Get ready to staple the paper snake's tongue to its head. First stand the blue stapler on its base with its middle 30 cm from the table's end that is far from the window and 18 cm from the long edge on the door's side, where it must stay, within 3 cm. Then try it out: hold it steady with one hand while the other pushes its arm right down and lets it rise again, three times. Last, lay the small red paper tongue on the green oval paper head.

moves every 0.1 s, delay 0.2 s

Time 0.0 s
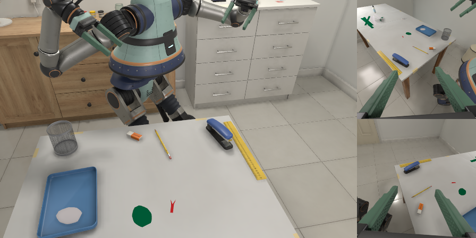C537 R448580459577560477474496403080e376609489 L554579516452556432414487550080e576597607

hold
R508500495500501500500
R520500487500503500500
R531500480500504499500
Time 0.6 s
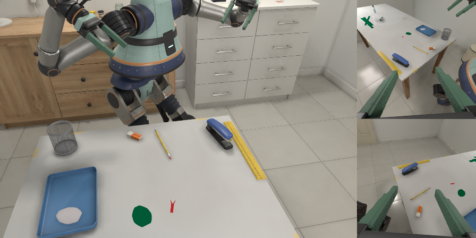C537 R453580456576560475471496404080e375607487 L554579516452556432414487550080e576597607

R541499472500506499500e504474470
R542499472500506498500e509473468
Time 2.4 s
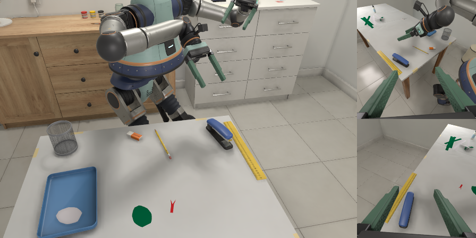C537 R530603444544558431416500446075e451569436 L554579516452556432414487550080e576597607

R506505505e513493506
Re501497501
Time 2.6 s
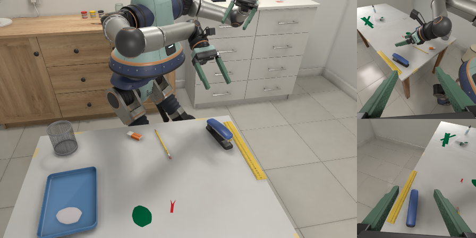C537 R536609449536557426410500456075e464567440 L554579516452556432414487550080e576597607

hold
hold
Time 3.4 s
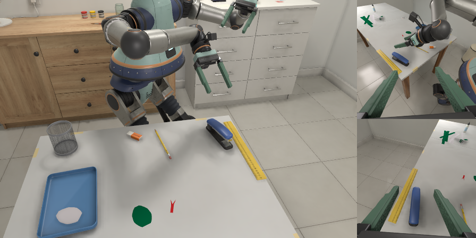C537 R536614449535557426410500457075e467569441 L554584516452556432414487550080e576600607

R500522500e501521500 L500521500e500520501
R500519500e500519500 L500519500e500519500
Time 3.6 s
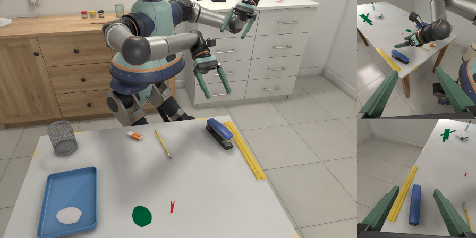C537 R536620449535557426410500457075e467574441 L554589516452555432414487550080e576605607

R500518500e500518500 L500518500e500518499
R500518500e500518500 L500518500e500518500
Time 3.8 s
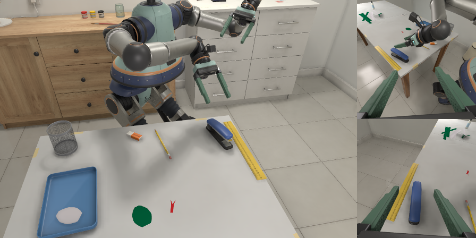C537 R536625449535557426410500457075e468579441 L554594516452555432414487550080e576610607

R500519500e500519500 L500519500e500519500
R500518500e500519500 L500519500e500519500
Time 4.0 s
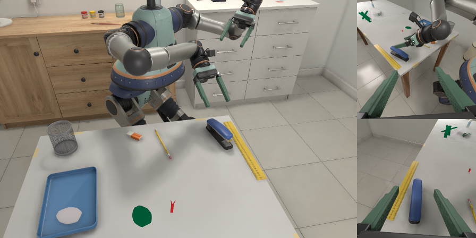C537 R536628449535557426410500457075e468583441 L554598516452555432414487550080e576614607

R500518500e500518500 L500518500e500518500
R500517500e500517500 L500517500e500517500
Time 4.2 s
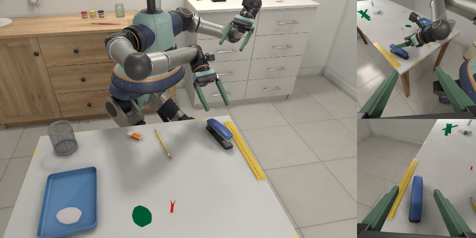C537 R536633449535557426410500457075e468587441 L554602516452555432414487550080e576618607

R500517500e500517500 L500517500e500517500
R500515500e500516500 L500515500e501516499
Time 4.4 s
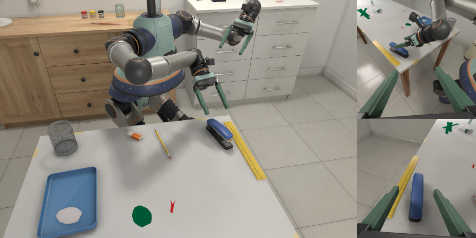C537 R536637449535557426410500457075e468591441 L554606516452555432414487550080e576622607

R500510500e499513501 L500510500e502513497
hold
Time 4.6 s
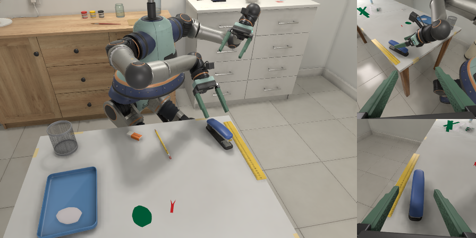C537 R536640449535557426410500457075e468595441 L554610516452555432414487550080e576626607

hold
hold
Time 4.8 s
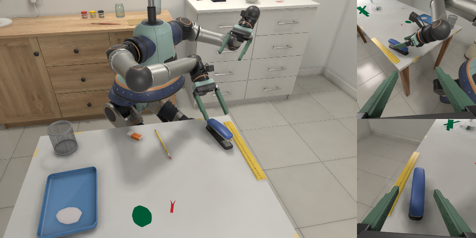C537 R536642449535557426410500457075e467598441 L554612516452556432414487550080e576629607

L500501500
hold
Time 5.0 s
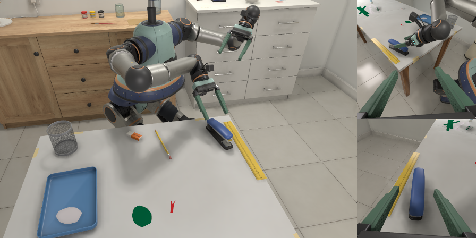C537 R536642449535557426410500457075e467598441 L554611516452556432414487550080e576629607

R501503498500500500493
R504509491e499498500
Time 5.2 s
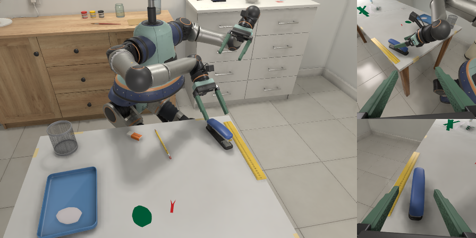C537 R536642449535557426410500457075e467598441 L554611516452556432414487550080e576629607

R507514484e496495499
R508516481
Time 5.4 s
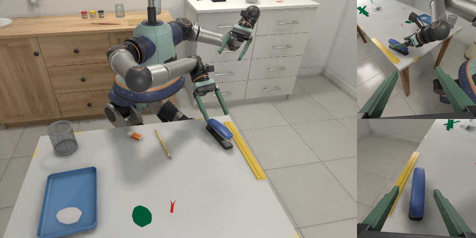C537 R537643449535557426410500457070e467598441 L554611516452556432414487550080e576629607

R508517480500501501500
R507516482
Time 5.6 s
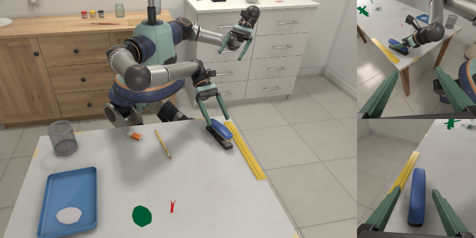C537 R539646445535557426410500457068e467597441 L554611516452556432414487550080e576629607

R506513486
R502507493
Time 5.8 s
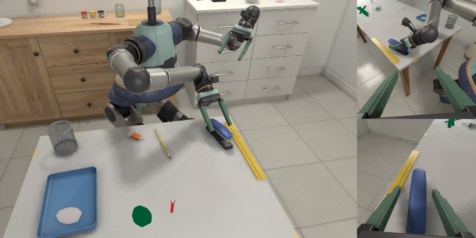C537 R540650440534557426409499458068e466599441 L554611516452556432414487550080e576629607

hold
hold
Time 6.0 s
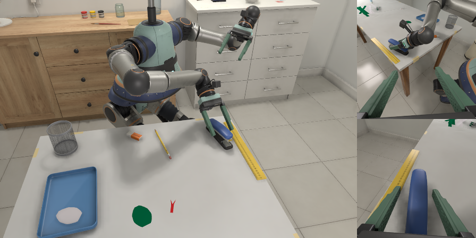C537 R541652437534558426409499458068e466600440 L554611516452556432414487550080e576629607

R500500500500500500460
R500500500500500500460
R500500500500500500460
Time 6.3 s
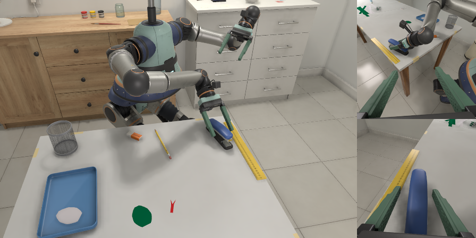C537 R541652437534557426409499458068e465601440 L554611516452556432414487550080e576629607

R500500500500500500460
R500500500500500500460
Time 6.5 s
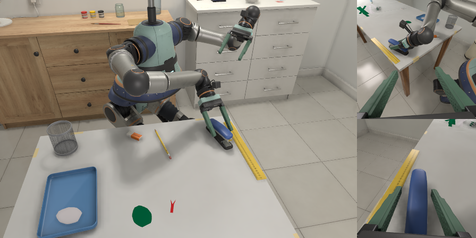C537 R541652437534557426409499458058e465601440 L554611516452556432414487550080e576629607

R500500500500500500460
hold
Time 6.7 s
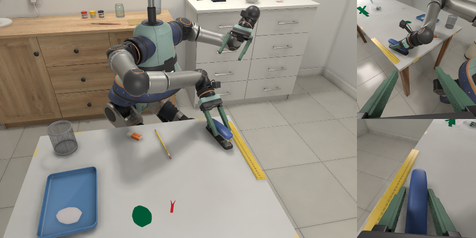C537 R541652437534557426409499458040e465601440 L554611516452556432414487550080e576629607

hold
hold
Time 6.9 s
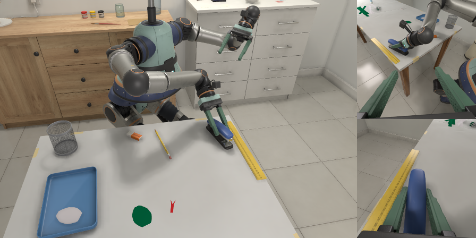C537 R541652437534557426409499458035e465601440 L554611516452556432414487550080e576629607

hold
R498489494500502500500
R495479486500504500500
R491478475500508499500
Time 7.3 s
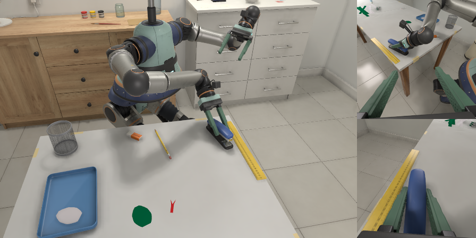C537 R541652437534558426409499458035e465601440 L554611516452556432414487550080e576629607

R487485466500512499500e488492497
R483492458500515500500
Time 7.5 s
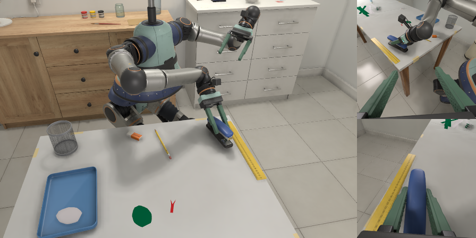C537 R540647433531558424408500462035e463599440 L554611516452556432414487550080e576629607

R481497455499517500500
R481500453499518500500
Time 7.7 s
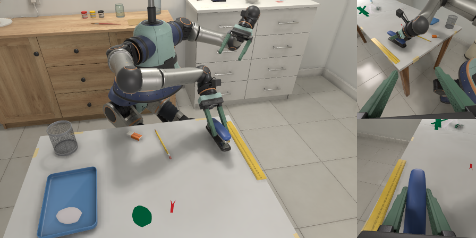C537 R537644425523557422404500472035e461597439 L554611516452555432414487550080e576629607

R481500454500517500500
R483502461500514500500
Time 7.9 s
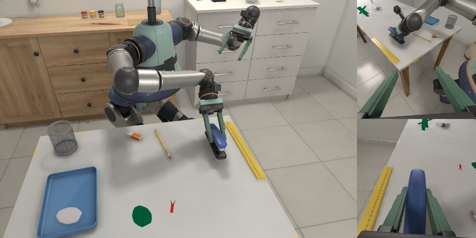C537 R532644414512557419401500485035e459598438 L554611516452556432414487550080e576629607

R487505468500511500500
R490510476499508500500
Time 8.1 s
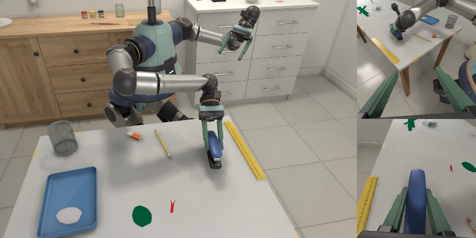C537 R528644404502557418400500497035e458599438 L554611516452556432414487550080e576629607

R493513484499505500500
R497508492
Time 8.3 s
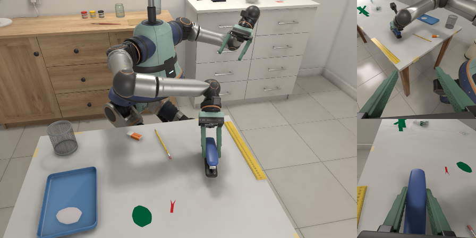C537 R525646398495557418400500505035e458600438 L554611516452556432414487550080e576629607

hold
hold
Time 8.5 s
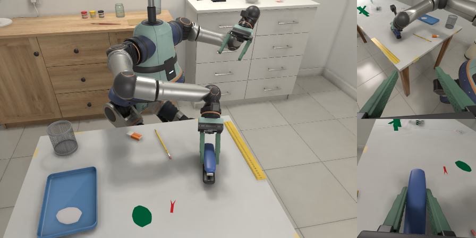C537 R524649395493557418400500508035e458602438 L554611516452556432414487550080e576629607

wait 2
R497503500 L496505488499498500482
R495506500 L492511474498496500500
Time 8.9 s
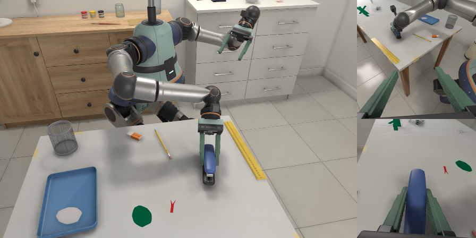C537 R524649395493557418400500508035e458602437 L554611516452556432414487550080e576629607

R496508500e499499500 L489516466498495499500
R499507501501500500525 L488517463497495499500
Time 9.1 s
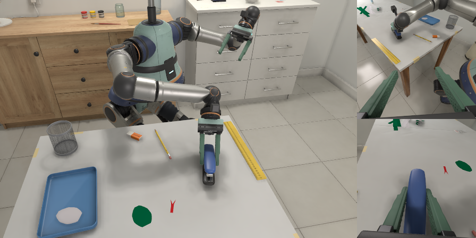C537 R524650395493557418400500508035e457602437 L553612514453555431414487549077e576630606

R500504501 L488517461496494499500
L488517460496494499500
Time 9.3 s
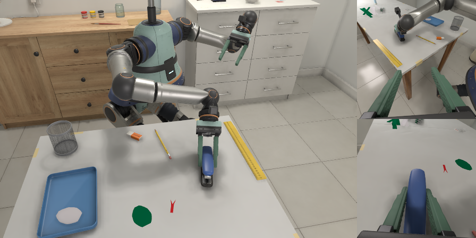C537 R522652395493557418400500508035e457602437 L551616507456554429412489546062e576632602

L487517460497494500500
R500498500 L488517461497494500500
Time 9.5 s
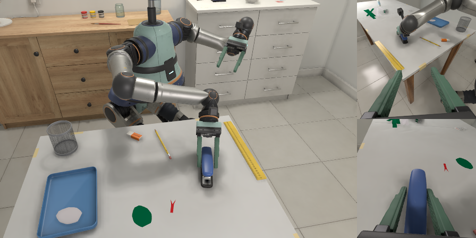C537 R523652395493557418400500508042e457602437 L549619500458553426411490544062e575634598

R500486500 L488518460497494499500
R500473500 L488518460497494499500
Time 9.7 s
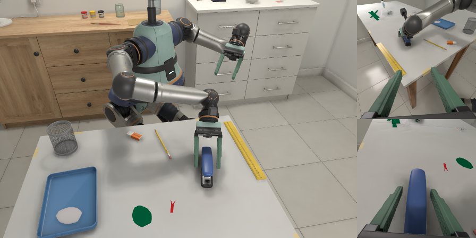C537 R523653395493557418400500508060e457602437 L545623490462551423408491539062e573636592

R498469501 L488518460496493499500
R497474501500499500460 L489518461496493499500
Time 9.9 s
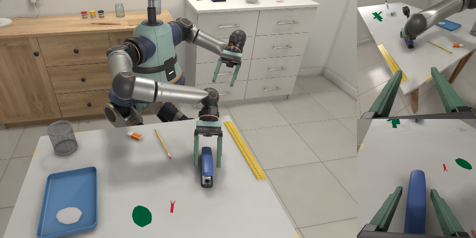C537 R523650395493557418400499508060e457601437 L543627481466550420407493535062e571638587

R497483500500492500460 L489518461497494500500
R496491501500485500460 L488517461497494500500e480511473
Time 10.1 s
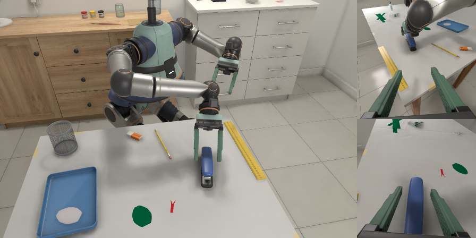C537 R522643395493557418400500508060e455599437 L540631472470548417405495531062e569640582

R495495502500482500460 L488517461497494499500
R495496503500482500464 L488518460497494499500
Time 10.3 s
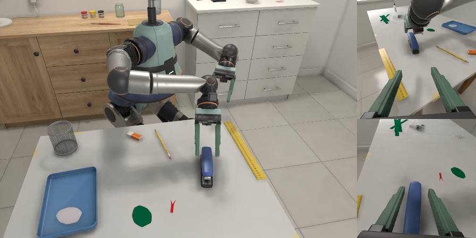C537 R522639395495557418400500506050e452597437 L538634466473546415404495528062e566642576

R494497503500482500500 L489519461497493499500
R494497503500482499500 L489518461496493499500
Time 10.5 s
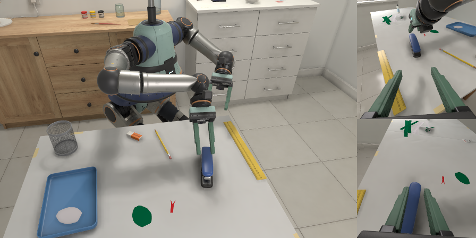C537 R520638396509557419401500489027e444597436 L534639455478544413403497523062e561644570

R493497503500482500500 L489518461496494499500
R493497504500482500500 L489518461497494500500
